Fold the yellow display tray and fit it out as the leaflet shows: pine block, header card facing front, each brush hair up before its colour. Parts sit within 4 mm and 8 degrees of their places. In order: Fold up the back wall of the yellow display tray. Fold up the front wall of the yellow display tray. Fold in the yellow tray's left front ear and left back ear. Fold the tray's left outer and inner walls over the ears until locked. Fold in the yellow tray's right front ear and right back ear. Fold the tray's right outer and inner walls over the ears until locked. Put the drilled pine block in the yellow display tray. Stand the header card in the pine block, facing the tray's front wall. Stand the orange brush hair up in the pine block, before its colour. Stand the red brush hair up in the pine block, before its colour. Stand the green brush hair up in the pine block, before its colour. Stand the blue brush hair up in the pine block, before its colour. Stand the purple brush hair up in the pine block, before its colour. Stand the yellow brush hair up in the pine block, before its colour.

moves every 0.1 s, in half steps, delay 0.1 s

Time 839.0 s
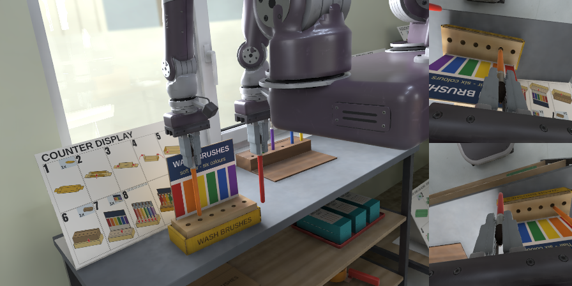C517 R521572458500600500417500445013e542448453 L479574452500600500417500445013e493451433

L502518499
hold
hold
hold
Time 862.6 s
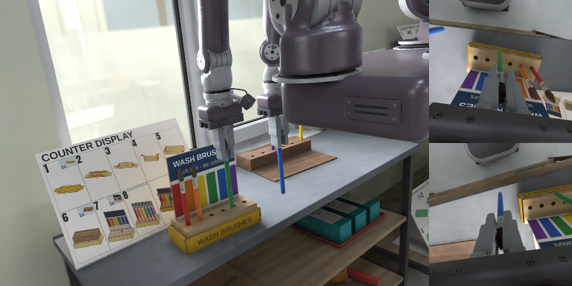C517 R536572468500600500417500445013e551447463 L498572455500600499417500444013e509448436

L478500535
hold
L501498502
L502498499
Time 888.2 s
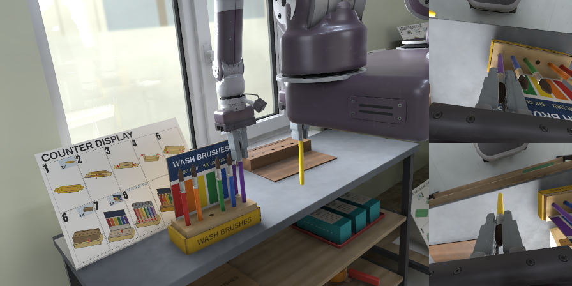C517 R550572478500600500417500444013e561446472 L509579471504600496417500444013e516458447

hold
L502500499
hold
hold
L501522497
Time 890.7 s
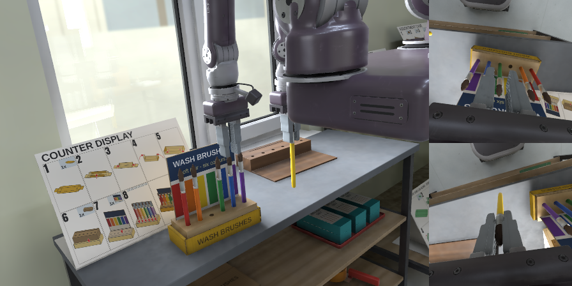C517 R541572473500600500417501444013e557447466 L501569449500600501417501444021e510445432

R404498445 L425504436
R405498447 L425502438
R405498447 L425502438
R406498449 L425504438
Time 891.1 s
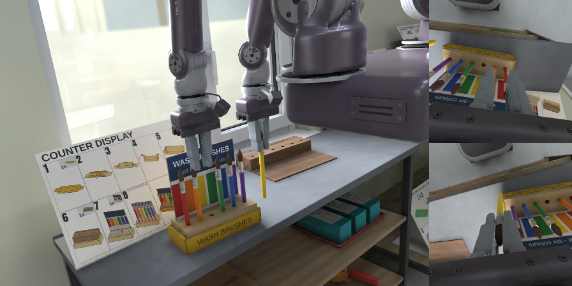C517 R520572462501600501417501444013e549452456 L484570436501600501417501444021e498446422

R404498449 L423506439
R404500457 L429504443
R413502499499500503500 L459500463
R428504538 L487498487
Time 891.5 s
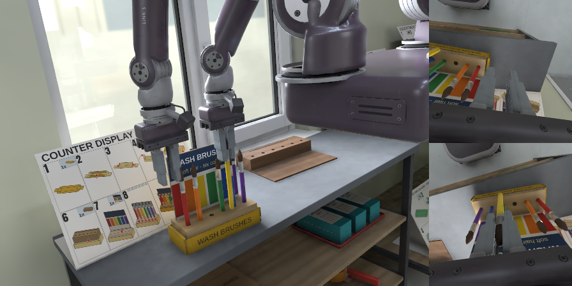C517 R498572451501600501417501444013e542461448 L467571423501600501417501444021e487448411

R459504536
hold
hold
hold
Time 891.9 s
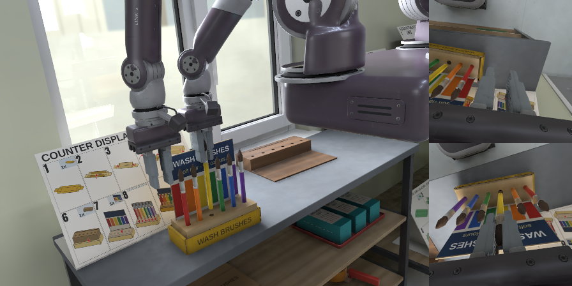C517 R487573457500600500417500444013e538469451 L465571421500600500417500444021e487448410

hold
R503498501
R503498503
R503498503 L503498503
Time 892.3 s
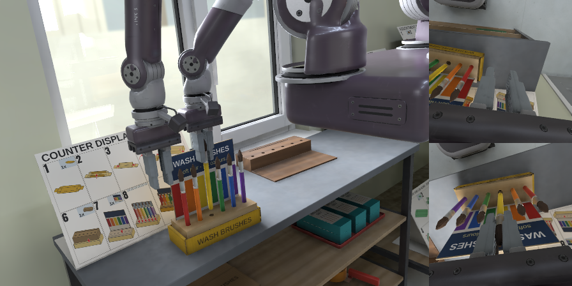C517 R487573457500600500417500444013e538468451 L465571421500600501417500444021e486449410

R503498503
R503498501
hold
hold
R503508497
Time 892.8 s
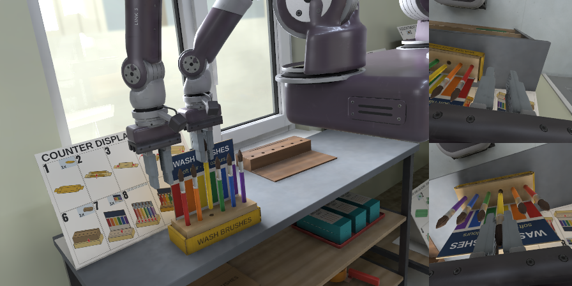C517 R487573457500600500417500444013e538469452 L465571421500600500417500444021e487449411

R504518492
R504522494
R503522497
R504512499
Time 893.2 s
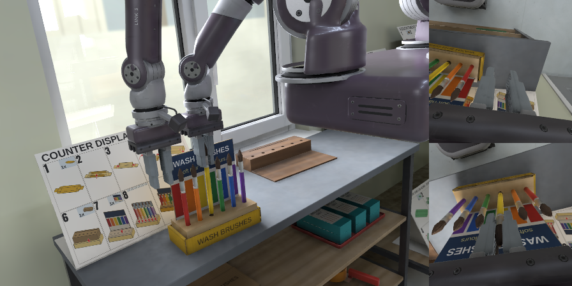C517 R487577456500600500417500444013e537471451 L465571421500600500417500444021e487449411

hold
R502498499
hold
R502502499
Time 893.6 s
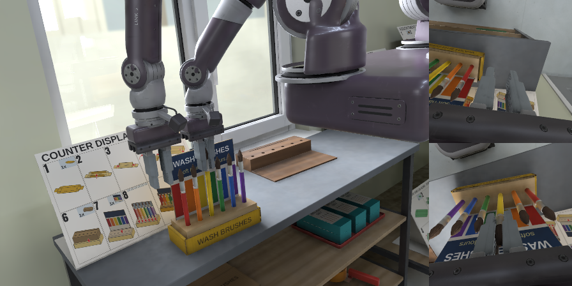C517 R488579456500600500417500444013e537473451 L465571421500600500417500444021e487449411

R503522501
R503542501
R502538499
R502520499500500500510
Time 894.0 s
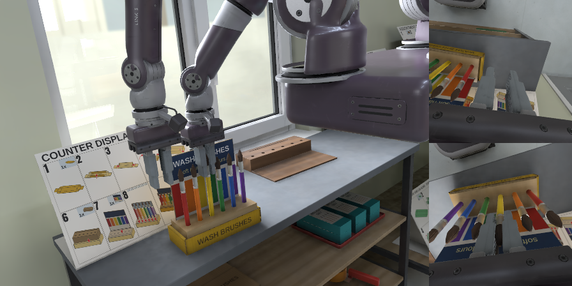C517 R488584456500600500417500444013e536477451 L465571421500600500417500444021e487449411

R504506499500500500508
hold
hold
hold
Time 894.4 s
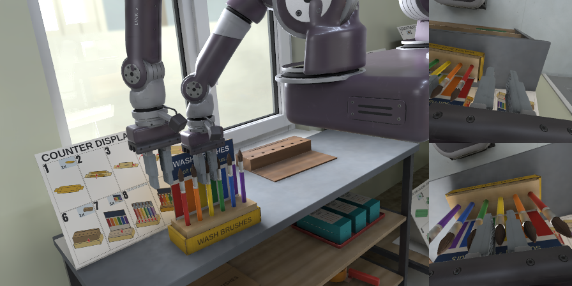C517 R487587456500600500417501444021e536480451 L465571421500600500417500444021e487449411

hold
hold
hold
hold
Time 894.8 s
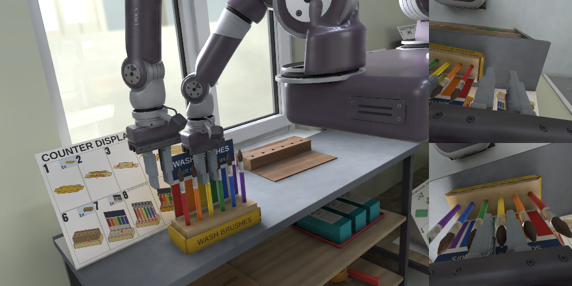C517 R487587456500600500417500444021e536480451 L465572421500600500417500444021e487449411

R504498499
hold
hold
hold
R504468499 L520488504500500500529
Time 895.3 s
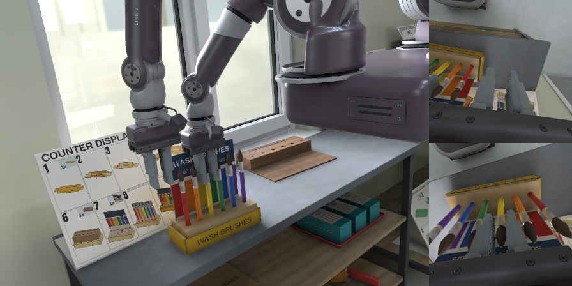C517 R488587456500600500417500444021e536480451 L465571421500600500417500444021e487449411

R504438499 L534480508
R504428499 L527484506
R507432496
R526446469
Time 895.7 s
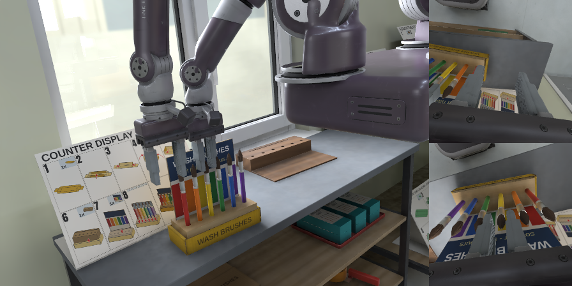C517 R488577456500600500417500444021e538471451 L470569422500600500417500444050e490446412

R547464445500502500529
R571480465
R587490501
R593498529
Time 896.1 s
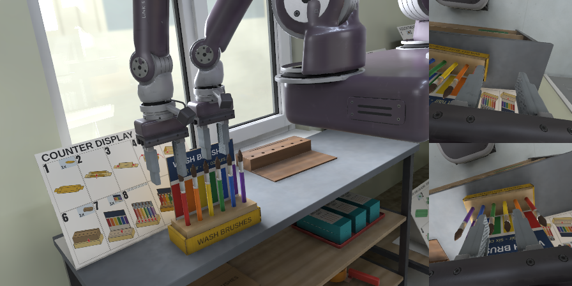C517 R497568449499600501416500445050e543458446 L470569422500600501417500444050e490446412

R591502542
R590504544
R592504544
R593504541
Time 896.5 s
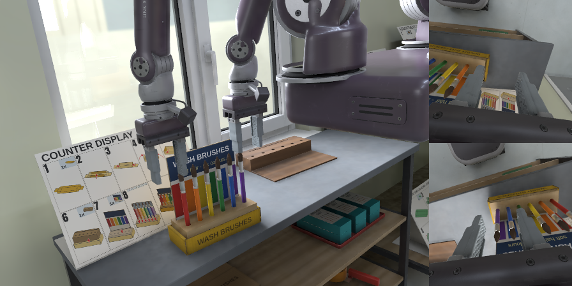C517 R516568456499600500416499445050e550450452 L470569423500600500417500444050e490446412

R586504539
R554502525
R521502508
hold
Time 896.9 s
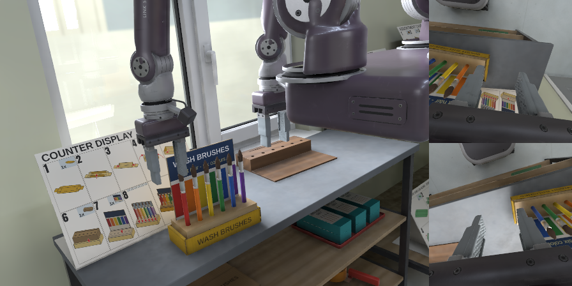C517 R532569464499600500416499445050e555446458 L470569423500600500417500444050e490446411

hold
hold
R503498501
L504496501
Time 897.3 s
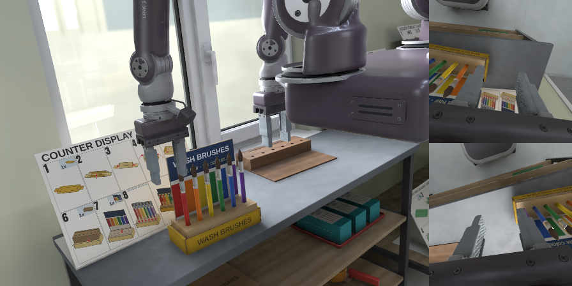C517 R533569464500600500416500445050e555446458 L470569422500600500417500444050e490446411

R501498504
L504498499
hold
hold
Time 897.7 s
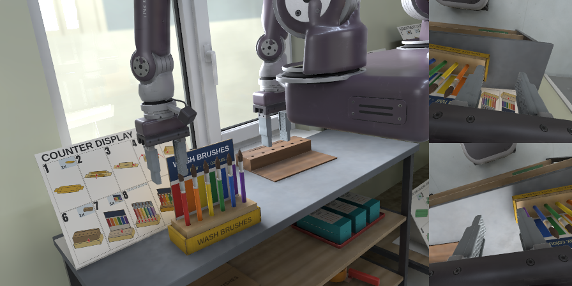C517 R533569465500600500416500445050e555446459 L470569423500600500417500444050e490446411

hold
hold
hold
hold
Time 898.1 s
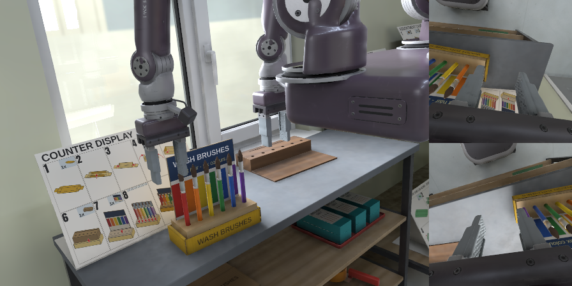C517 R533569464500600500416500445050e555446459 L470569422500600500417500444050e490446411

hold
hold
hold
hold
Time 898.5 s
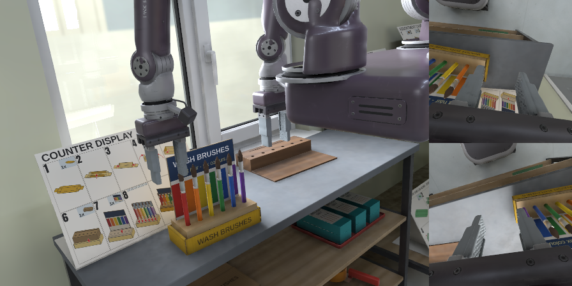C517 R533569465500600500416500445050e555446459 L470569422500600500417500444050e490446411

done
